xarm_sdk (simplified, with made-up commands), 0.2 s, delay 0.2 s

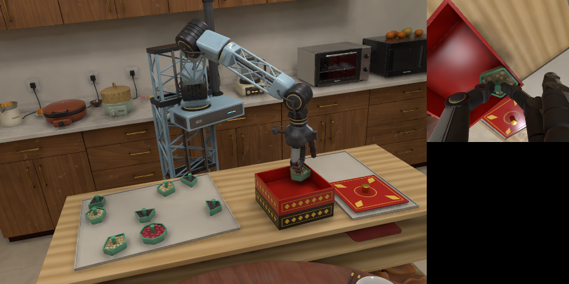R 795 20 141, -6 9 -99, -48 87 10, 8, tips 0 -17 176, 30 103 174, 0 14 178, -30 94 176. Base. Camera 1674 -870 782, -79 47 -39, 54 84 -9
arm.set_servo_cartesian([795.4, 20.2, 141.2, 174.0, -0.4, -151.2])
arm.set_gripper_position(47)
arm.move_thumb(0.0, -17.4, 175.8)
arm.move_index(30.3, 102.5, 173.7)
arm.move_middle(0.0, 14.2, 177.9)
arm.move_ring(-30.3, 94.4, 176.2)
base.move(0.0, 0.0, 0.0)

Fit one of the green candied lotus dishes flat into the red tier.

arm.set_servo_cartesian([795.2, 20.7, 119.1, 174.1, -0.3, -151.2])
arm.set_gripper_position(0)
arm.move_thumb(0.0, -9.1, 172.9)
arm.move_index(30.3, 107.7, 170.2)
arm.move_middle(0.0, 1.4, 172.6)
arm.move_ring(-30.3, 95.3, 176.1)
